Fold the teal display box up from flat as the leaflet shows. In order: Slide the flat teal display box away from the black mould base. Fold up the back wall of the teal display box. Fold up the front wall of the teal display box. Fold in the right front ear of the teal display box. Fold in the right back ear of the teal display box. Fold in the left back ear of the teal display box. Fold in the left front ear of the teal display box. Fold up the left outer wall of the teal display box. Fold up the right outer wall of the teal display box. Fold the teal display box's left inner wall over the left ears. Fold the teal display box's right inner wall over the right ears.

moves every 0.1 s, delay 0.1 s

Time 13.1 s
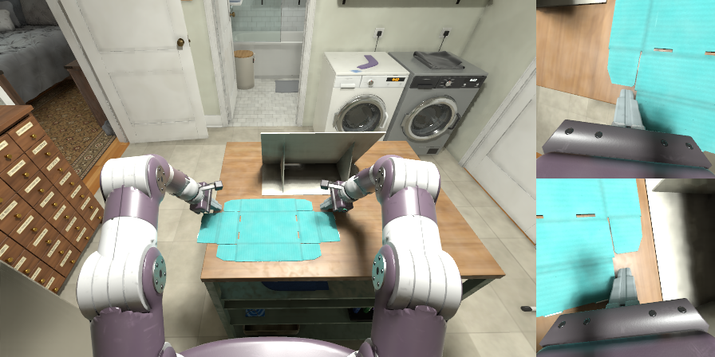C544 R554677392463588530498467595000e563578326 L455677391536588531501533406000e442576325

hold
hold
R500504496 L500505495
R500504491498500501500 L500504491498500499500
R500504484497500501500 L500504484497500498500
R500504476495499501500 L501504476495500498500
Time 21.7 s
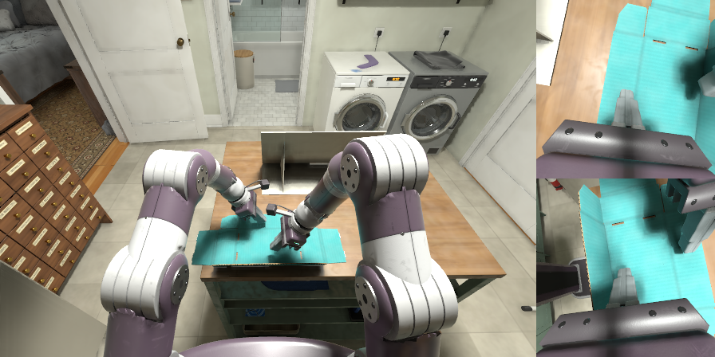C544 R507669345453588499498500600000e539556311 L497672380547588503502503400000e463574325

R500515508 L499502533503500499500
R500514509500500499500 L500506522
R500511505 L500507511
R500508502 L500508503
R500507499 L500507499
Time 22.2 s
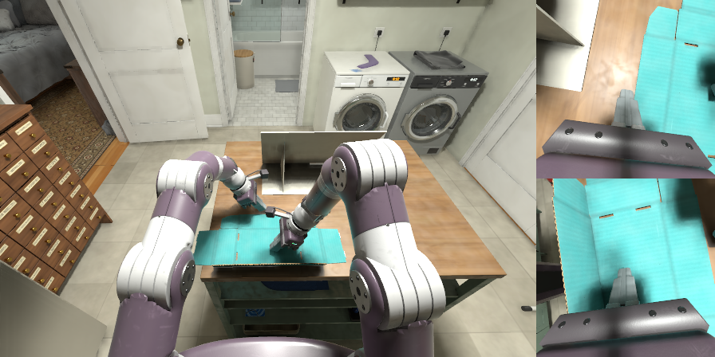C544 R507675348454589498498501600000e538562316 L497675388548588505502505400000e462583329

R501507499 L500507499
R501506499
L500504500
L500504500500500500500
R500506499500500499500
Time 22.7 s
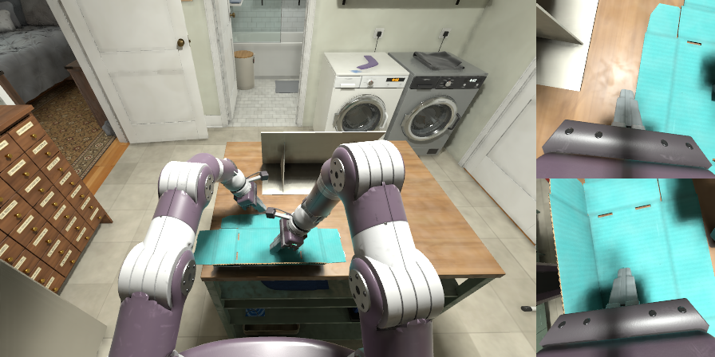C544 R507676349454589499498500600000e539563318 L497676389548587506502505400000e462584331

hold
hold
L500503497
L500501494
R501505499 L500501490
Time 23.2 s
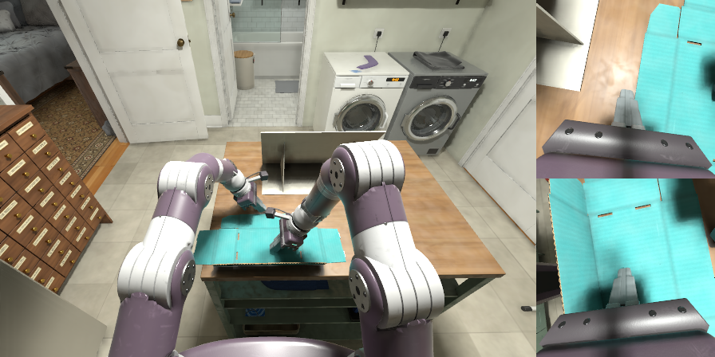C544 R507676349454589499498500600000e538563317 L497676388548587506502506400000e462583330

L500502488499501500500
L500501491
L501500494
R500505499 L501494493
L501487492
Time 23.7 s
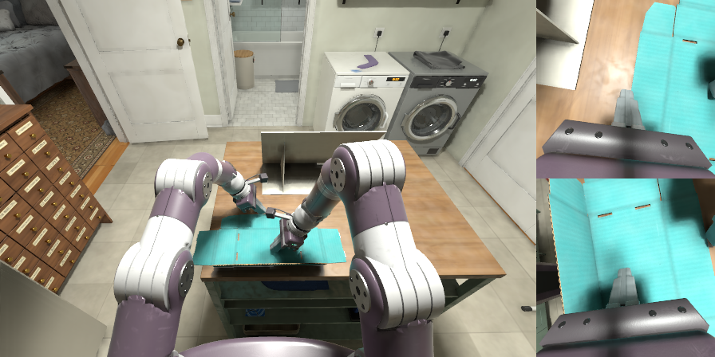C544 R507675348454589499498500600000e539562316 L497675386549587507502506400000e462581328

L501482490
L501483490
L501497499
L501512509
R500507500 L501517508
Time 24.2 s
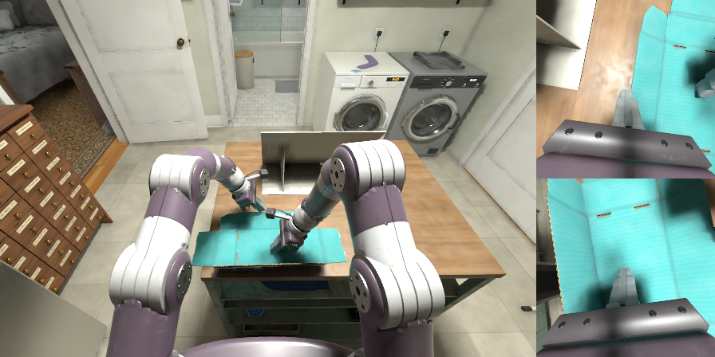C544 R507676348454589499498500600000e538562317 L497672386548587506501506400000e462580329

R500509500 L500513501
L500506495
L500500492
L501491491
L501484488
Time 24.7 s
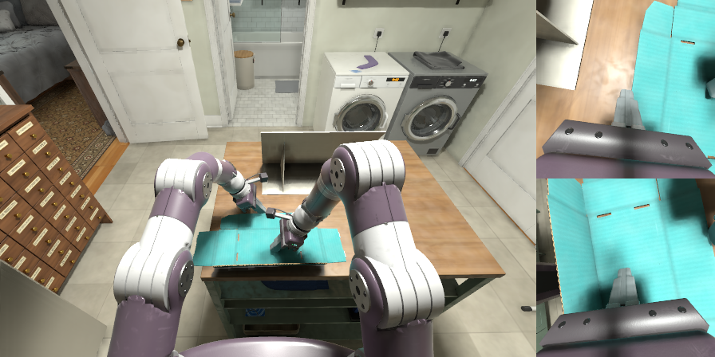C544 R507676348454589499498500600000e539563317 L497674386548587507502506400000e462580328

L501478482
L501477477
L501480472496501500500
L501485469494501500500
L501493468494501500500
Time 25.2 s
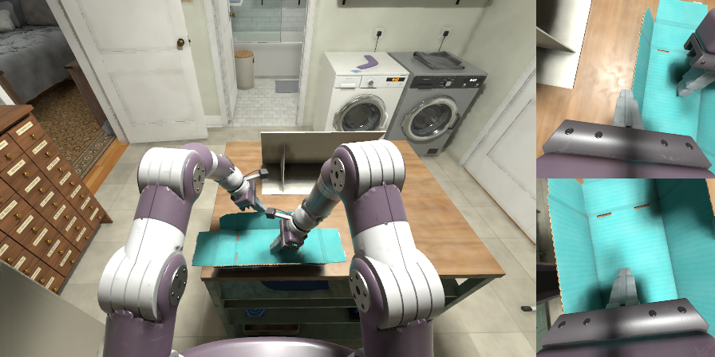C544 R507676349454589499498500600000e538563318 L497663376549587505502505400000e462568321

L501500469495501500500
L500507470
L500511473
L500515478
L500515483
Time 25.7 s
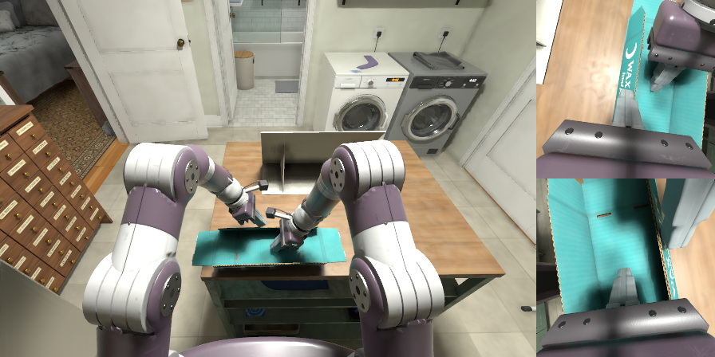C544 R507676349454589499498500600000e538563318 L497665363549587502502501400000e462563317

L500511490
L500505496
L500493507
L500483520
L500484535501500501500
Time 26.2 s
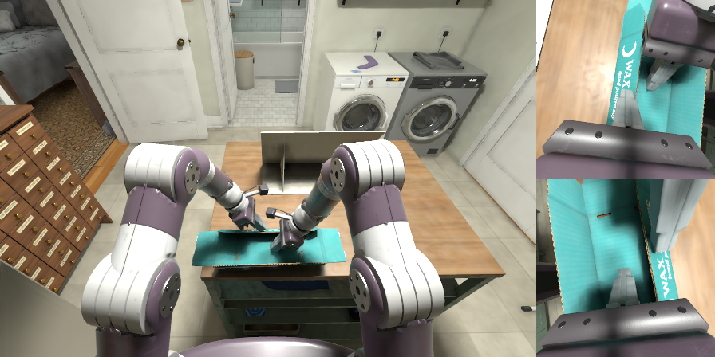C544 R507676349454589499498500600000e539563318 L497664365549587501502500400000e462563317

L500491541503500500500
L500487527502500500500
L500480506
L501485481499500500500
L501496468498500500500
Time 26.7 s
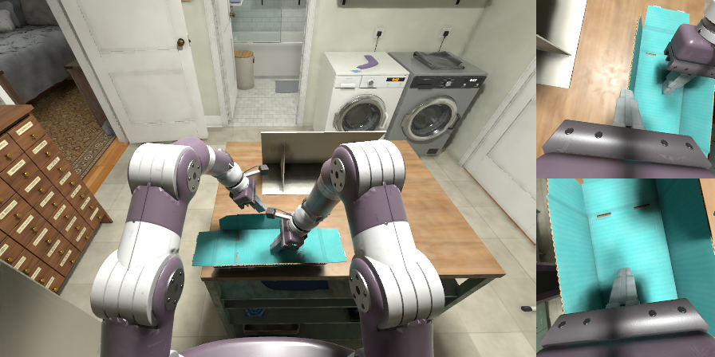C544 R507676349454589499498500600000e539563318 L497656372548587503501502400000e462563317

L500502475498500500500
hold
hold
hold
L501500500
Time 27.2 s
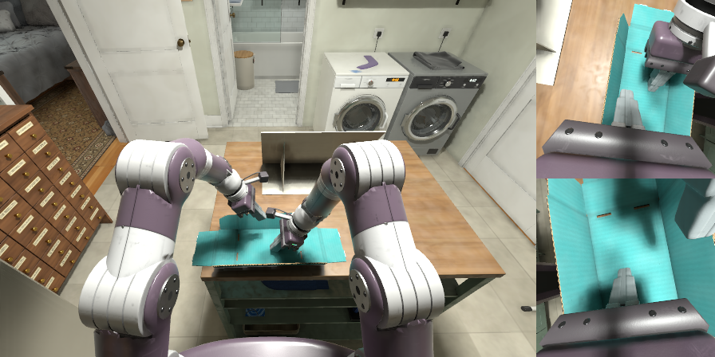C544 R507676349454589499498500600000e539563318 L497657366548588501502500400000e462560314

hold
L501500501
L501500501
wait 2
L494496503502500501500
L485492507504500502500
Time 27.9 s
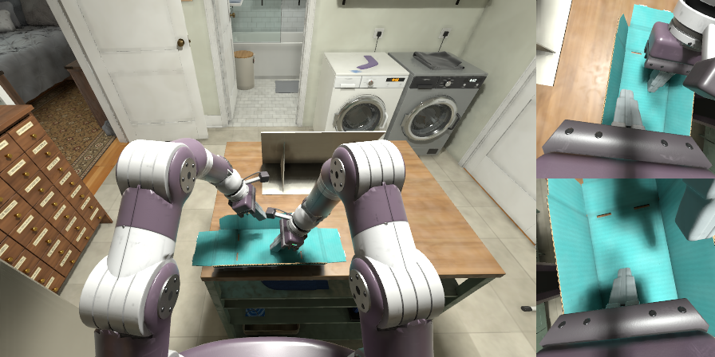C544 R507676349454589499498500600000e538563318 L497656366548588502501501400000e461560314

L473493512505499502500
L463497517505499502500
L458500519506499502500
L458500519506499502500
L458500518505499502500
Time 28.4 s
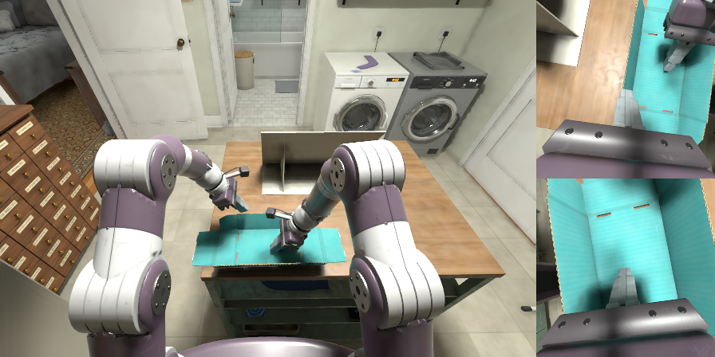C544 R507676349454589499498500600000e539563318 L478654374545588511503511401000e453560314

L459502517505499503500
L468513514506499503500
L480525510506499503500
L491534503506499502500
L497535497505499502500
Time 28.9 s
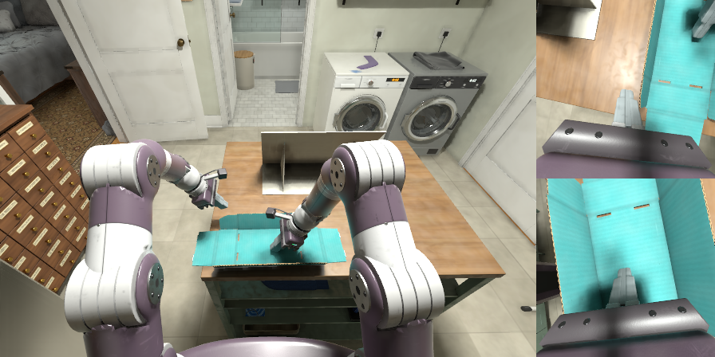C544 R507676349454589499498500600000e539563318 L464663380542588521503521402000e446565318

L500524483
L501510469
L505501462499500501500
L512501462
L523501469498501500500e512488489
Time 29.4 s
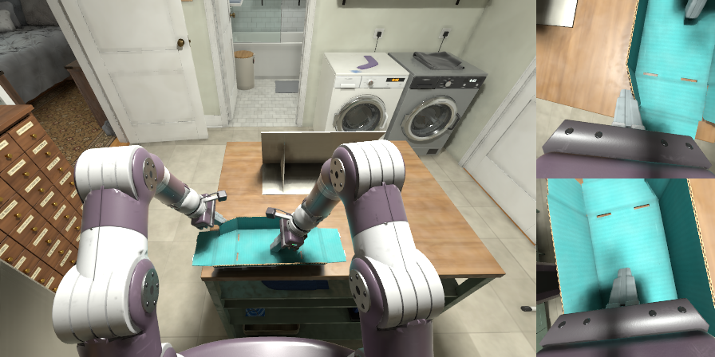C544 R507676349454589499498500600000e539563318 L466669365540589523504523403000e447561313

L532501476e517491493
L536500489497500500500e520495498
L535500501e520501502
Re498506503 L532500517498500499500e517506511
L526498525498501499500
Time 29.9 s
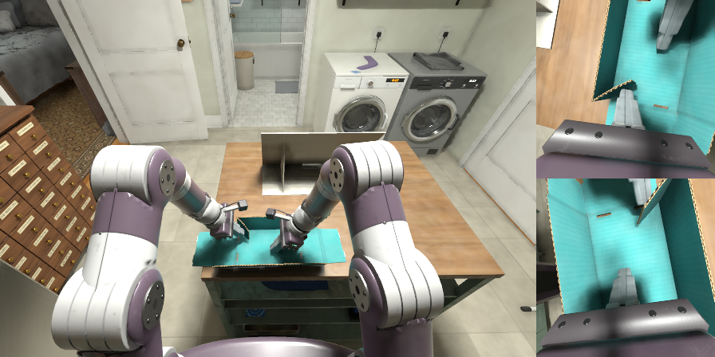C544 R507676349454589500498499600000e538563318 L484670363540589519504519402000e457561313

L513486514
L500472496499500499500
L494464486499500499500
L492466483498500500500
L488479475498500500500
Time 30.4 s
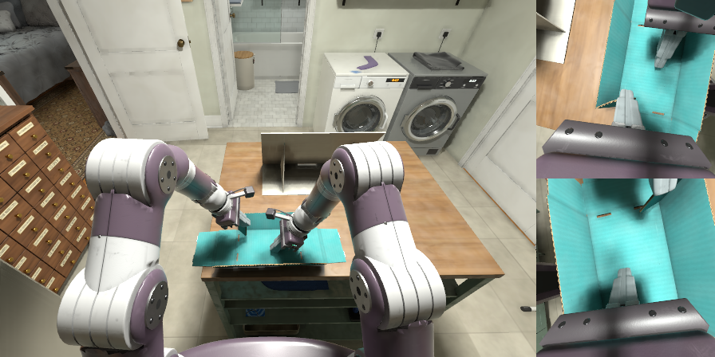C544 R507676349454589500498500600000e539563318 L484657361541590517503518402000e457553306

L484493465498500500500
L482499460498500500500
L481500459498500500500
L481501458498500500500
L481501458498501500500
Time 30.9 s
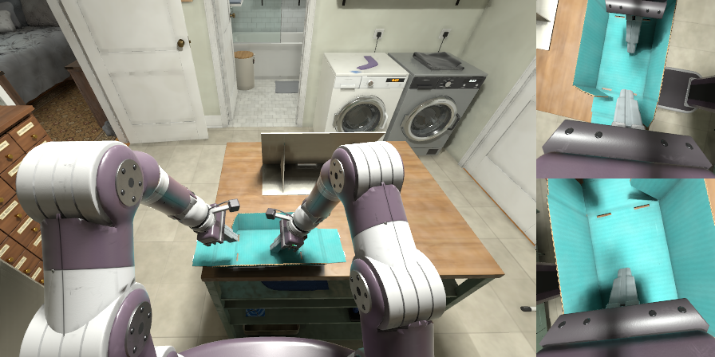C544 R507676349454589499498500600000e539563318 L475655341541590516504515401000e452546293

L481501459497501500500
L482503461
L486514469497500501500
L490526480
L495534492498500500500
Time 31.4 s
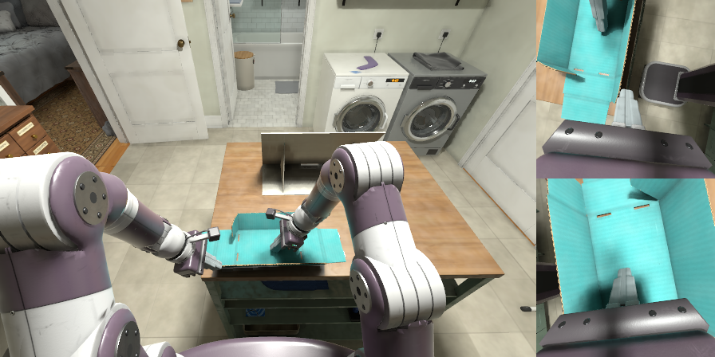C544 R507676349454589500498499600000e539563318 L466660323542590513504512401000e448546288

L498535502498500500500
L498523516
L498509530500500501500
L502501537501500501500
L508499538502500500500
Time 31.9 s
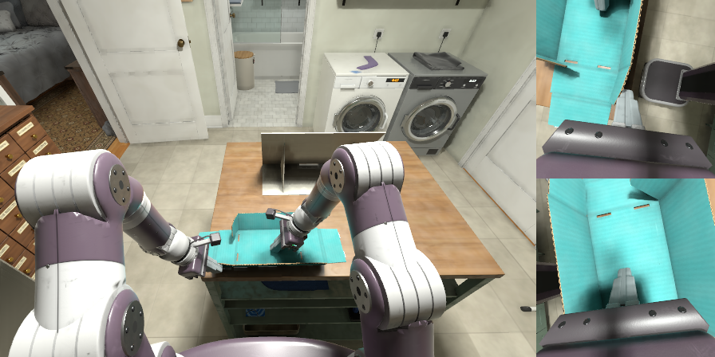C544 R507676349454589500498500600000e539563318 L466670333541590511503511401000e446554301

L519499533
L530500527502499500500
L535499515
L535499502502500500500
L533499487
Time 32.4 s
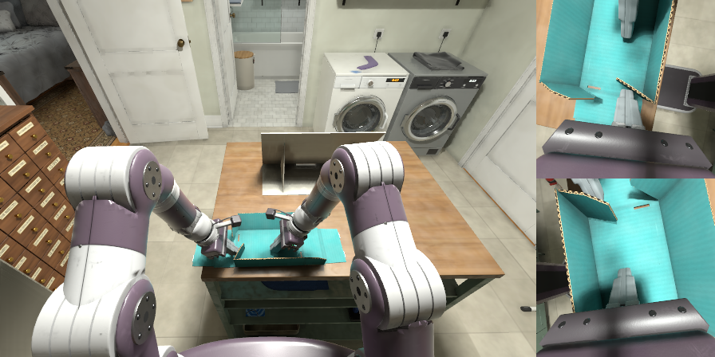C544 R507676349454589500498500600000e539563318 L480670343541590513503513401000e455556305

L527497479
L508485490501500499500
L490472507
L480466517501500500500
L480468517
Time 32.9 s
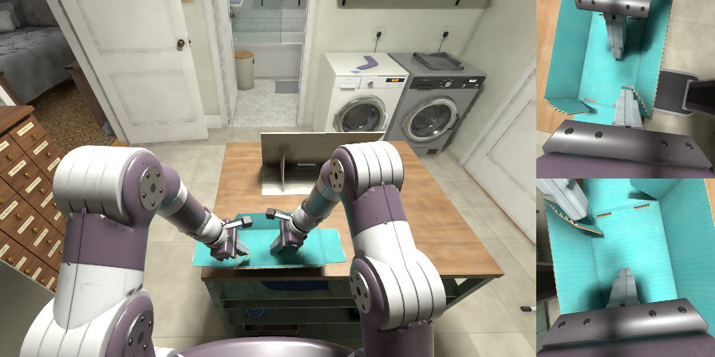C544 R507676349454589500498500600000e539563318 L482660341541590516504515401000e456549297

L487480511
L494493505
hold
hold
hold
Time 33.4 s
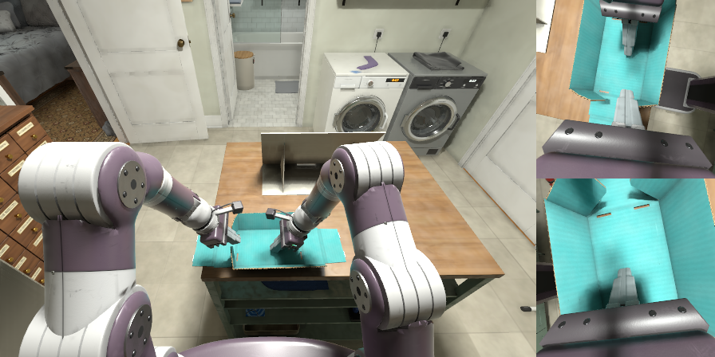C544 R507676349454589500498500600000e539563318 L479655344541590516503516401000e454547295

hold
L500500501
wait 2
R499492500501498499500 L501500505499500500540
R500475499503497499500 L501500509498500500540
R505467496504496499500 L502499509497500499540
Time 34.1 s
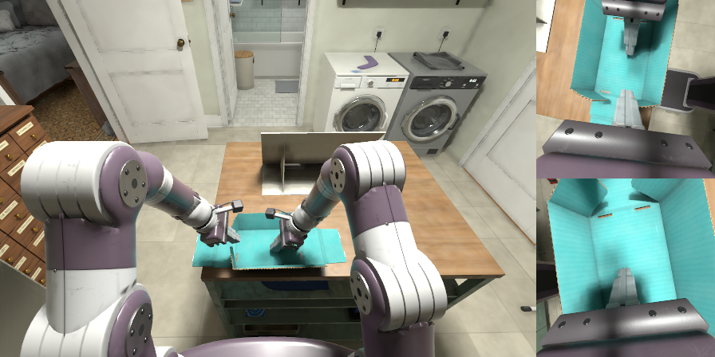C544 R507672348455589500496498600000e539560314 L479655345541590514503514401027e454547295

R512471489504495499500 L502499507497500499517
R515476486504495499500 L503499506497500500500
R516477486503495499500 L503500508497500500500
R516477486503495499500 L503500509497500499500
R517479486503495499500 L504502508498500499500
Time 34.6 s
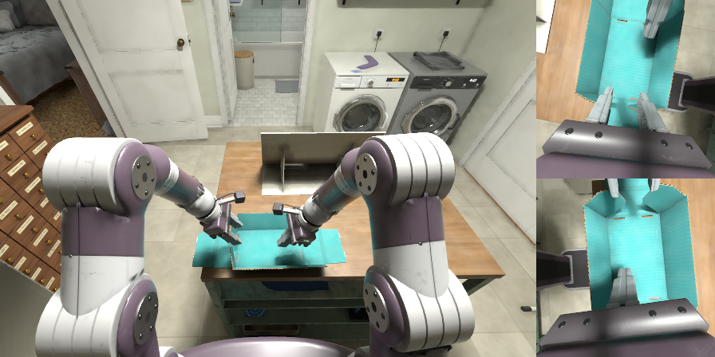C544 R514659343456590503488491599000e543549302 L480655350542590508504508400044e454550300

R523487480504495499500 L514512505498500499500
R531495474504494499500 L526522502497500500500
R536499472503495499500 L532529500497500500500
R536500472503495499500 L534530500498500499500
R535500471503495499500 L533530500498500499500
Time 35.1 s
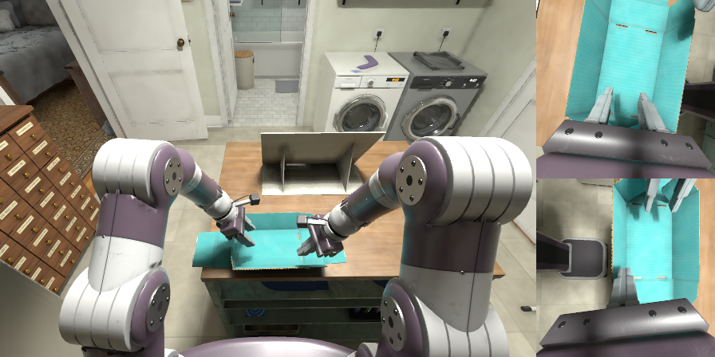C544 R529655331456590506479484596000e551544291 L492667352543590503503502400044e461558310

R534502471503495498500 L530528500498500499500
R527513477503495498500 L519520500
R518525485503494498500e512512512 L507512500
R508534494503494498500 L500508500
R503535502504495498500 L499508499
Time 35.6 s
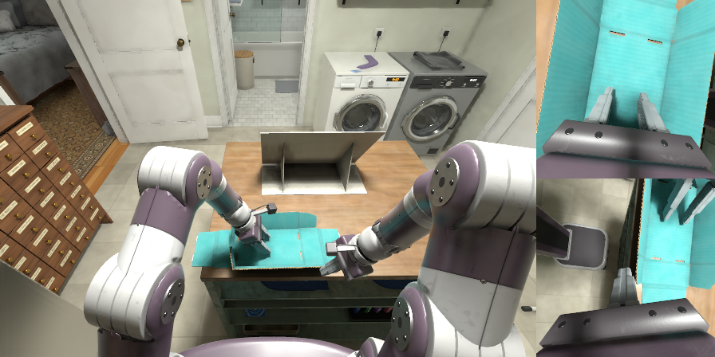C544 R541663322457590507469478593000e558546293 L501675352544590501503500400044e466564315

R501523517504495498500 L499507499
R500509531504495498500 L499508499
R495501540504494499500
R489499540505494499500
R478499535505494499500
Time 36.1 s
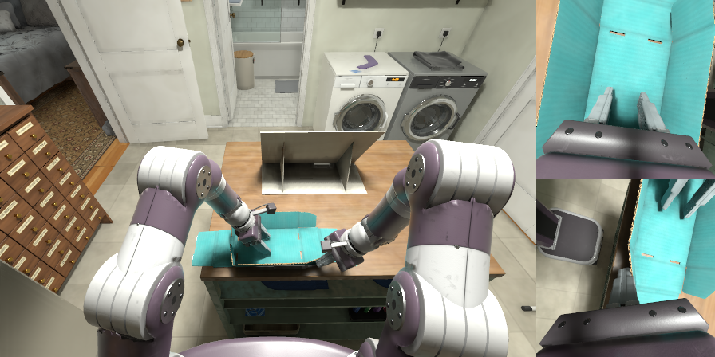C544 R539670337458590509459472587000e557554305 L500675352544590502503500400044e466565316

R467499526505495499500 L499509499
R463499513505495499500
R464498500505494499500
R468498484505494500500 L499510499
R474497473505494500500
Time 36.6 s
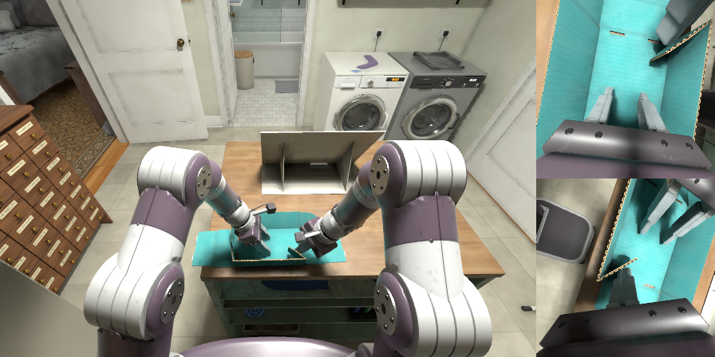C544 R521669339459590512449466579000e547554305 L501675353544590501503500400044e466565316

R487485485504494500500
R499472504504494499500 L499511499
R506465515504494499500
R508467519504494499500
R512479530503494499500
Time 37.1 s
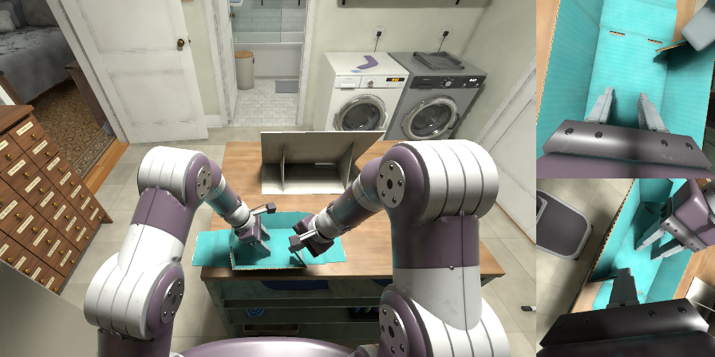C544 R521656342459590516441461571000e546546295 L500675353544590502503500400044e466565317

R516492541503494499500
R519499546504494499500
R519500546505494499500
R519500546505495499500
R519500546504495499500
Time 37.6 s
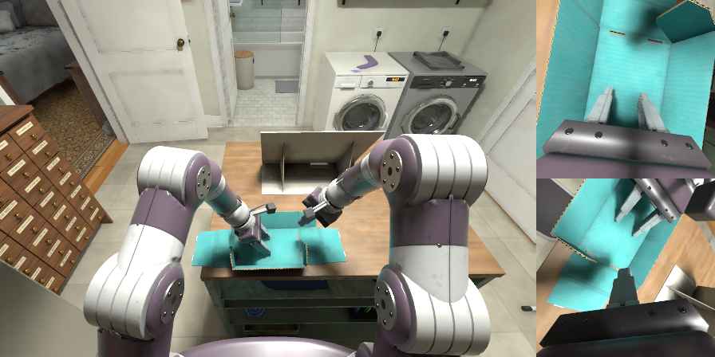C544 R530654364458589517433457561000e551552307 L500675353544590502503500400044e466565316

R519500547505494498500
R519502545505494498500
R514512535505495499500
R510524523505495499500
R505534510505495499500
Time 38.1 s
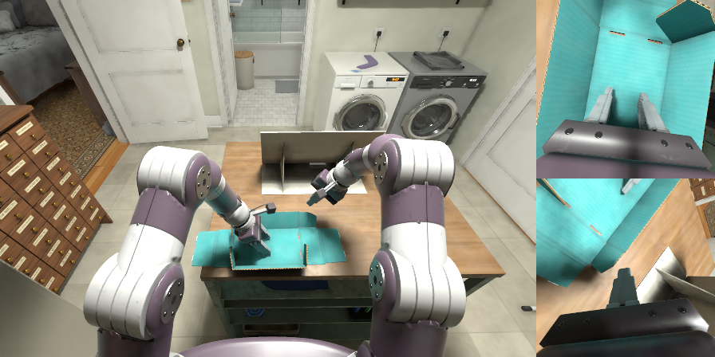C544 R538659383458589519426455550000e555564319 L500675352544590501503500400044e466565316

R502535499505494498500
R502524482505493498500
R502509468504492498500
R499501461503491498500
R492501460502491498500
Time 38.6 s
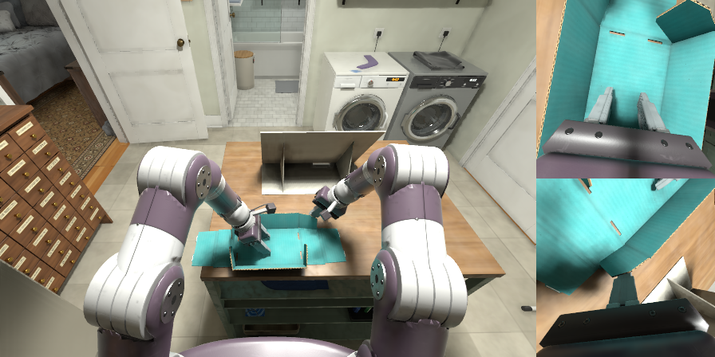C544 R539669372458588520419453536000e557564318 L500675353544590501503500400044e466565316

R480501465502491498500
R470500473502491498500
R465500485502490498500
R464500498502490498500
R466500515502491499500
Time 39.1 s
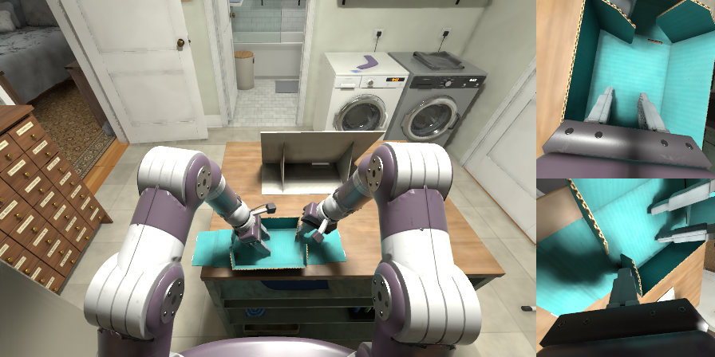C544 R525669361458589517413455519000e548560313 L500675353544590502503500400044e466565316

R472497524502491499500
R491486512502490499500
R510472494503490499500
R520465483503491499500
R520467482502492498500
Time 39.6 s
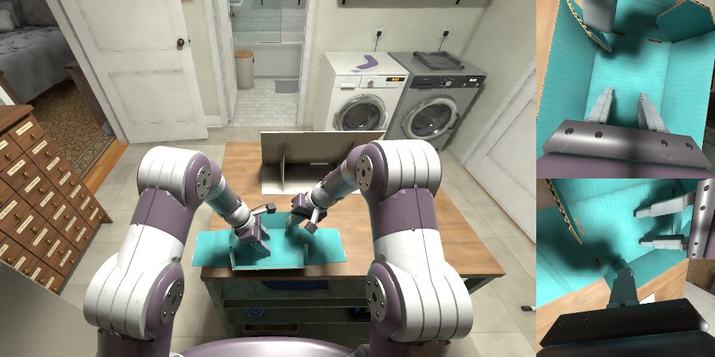C544 R524658362458589514410457500000e547556310 L500675353544590502503500400044e466565316

R513479489501495499500
hold
hold
R499500501
hold
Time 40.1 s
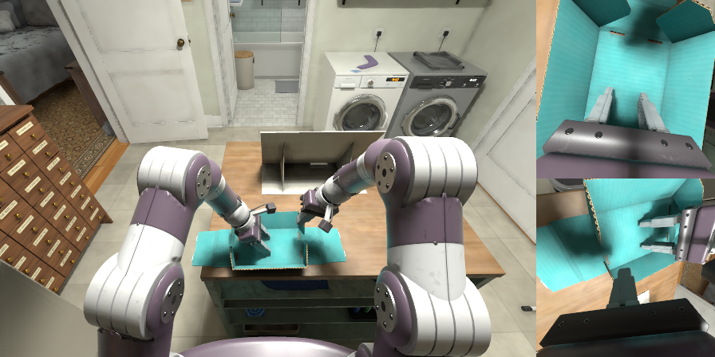C544 R526654360458590513410457497000e549552305 L500675353544590501503500400044e466565316

hold
hold
R515500493500500496540
R531500486501500491540
R539500483501500490529
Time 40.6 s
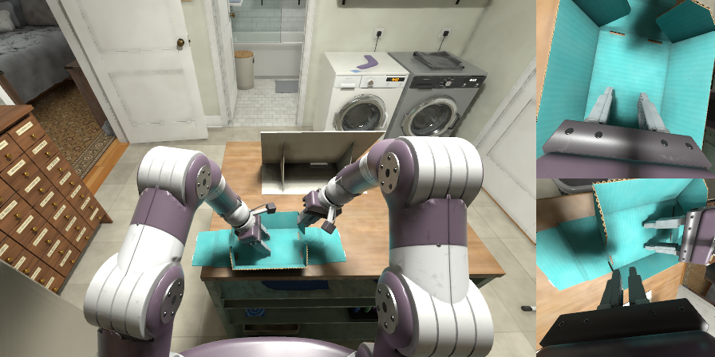C544 R533654357463592514407463497040e551550303 L501675353544590501503500400044e466565316

R538502484500500489500
R534513491500500489500
R529525500500500489500
R526532504500500489500
R526532504501501489500
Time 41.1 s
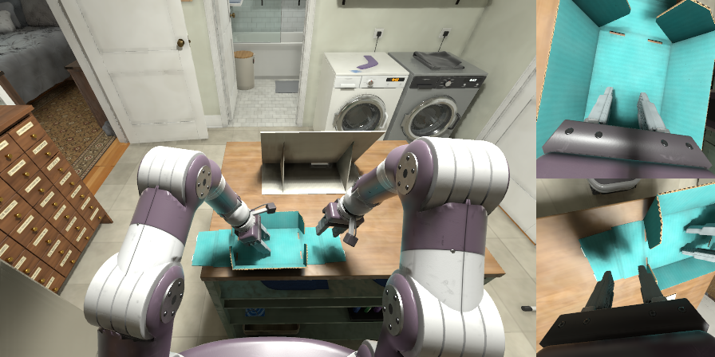C544 R549663354479597514402479496044e554552304 L500675353544590501503500400044e466565316

R526532504501501489500
R524531503501500489500
R515523503
R506513501
R501509500
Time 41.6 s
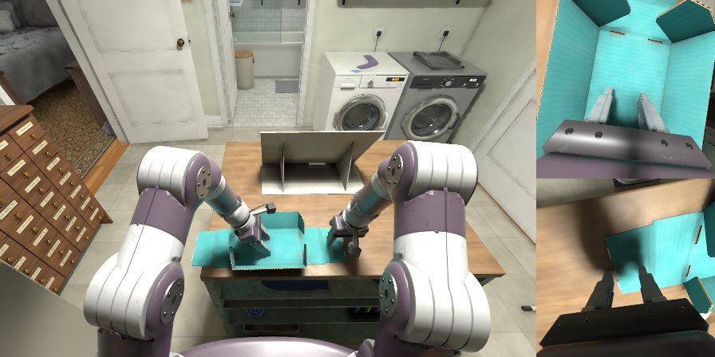C544 R559676355492598515400492496044e557559311 L500675353544590501503500400044e466565316

R500508500500501499500
hold
hold
R495503500 L499509499
R492501499 L499507499
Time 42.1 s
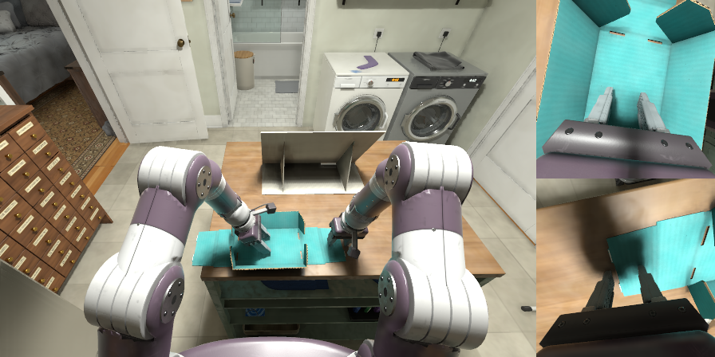C544 R559677355493599516400494497045e556559312 L500675353544590502503500400044e466565316

R489501499
R488501500
R491500500
R494498501
R493493500
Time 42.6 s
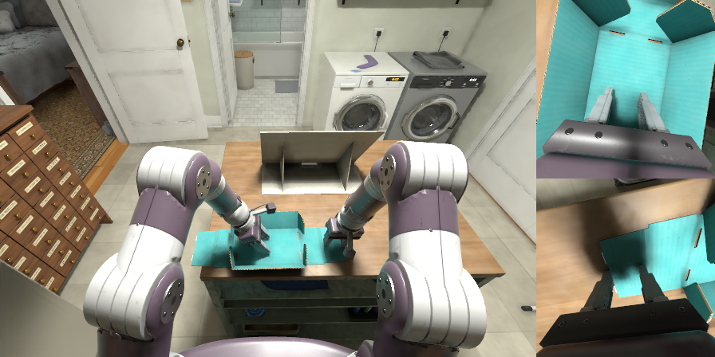C544 R556676354494599515400494497047e554559312 L500675352544590502503500400044e466565316

R494488500
R500494500500500501507
R505504501
R504508501
R500507500
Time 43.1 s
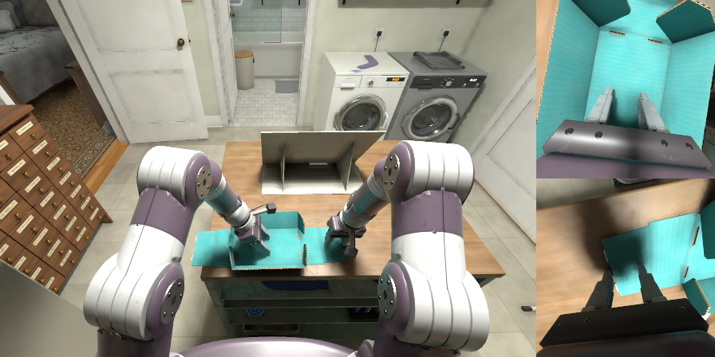C544 R557676354493599515400493497044e556559311 L500675352544590502503500400044e466565316

R495503499
R492499499
R492494500500500502500
R493488500500500505500
R492482499499500509500 L500509499
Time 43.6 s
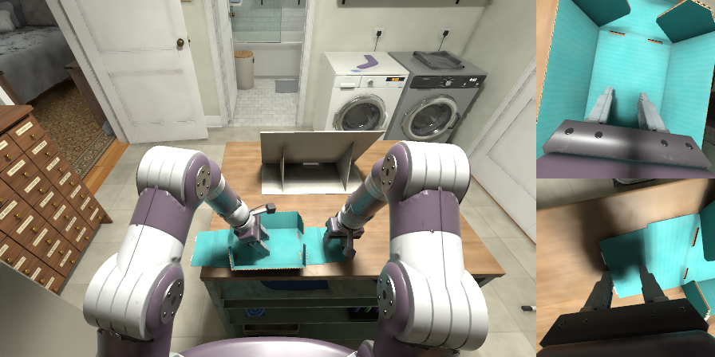C544 R555674354491598516400491497047e555558310 L500675352543590502503500400044e466565316

R490478499499499513500 L501510499
R486478499499499517500
R484480499499500518500
R480486499498500518500
R478491500498499516500 L500511499
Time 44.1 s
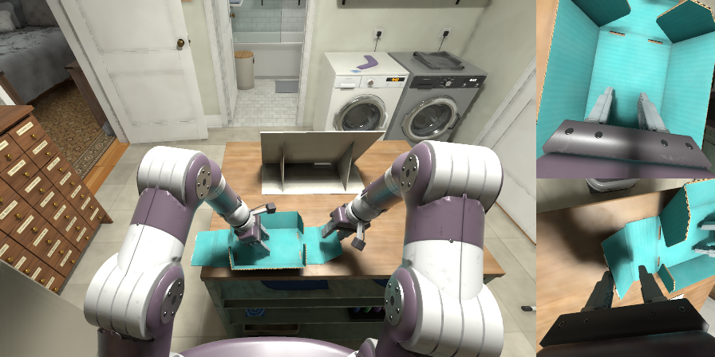C544 R549664354463592513407463497045e559555306 L500675353544590502503500400044e466565316

R485497500499499510500
R493499501
hold
hold
hold
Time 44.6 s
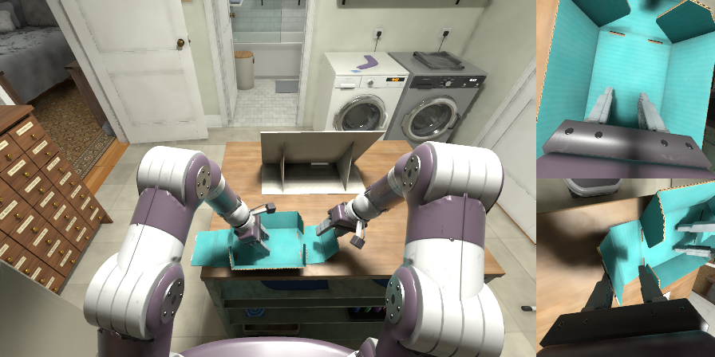C544 R546663354458590513409458497045e560556307 L500675353544590502503500400044e466565316

R506501501500500500460
R512502501500500500460
R510502501500500500466
hold
R500496501500500500500
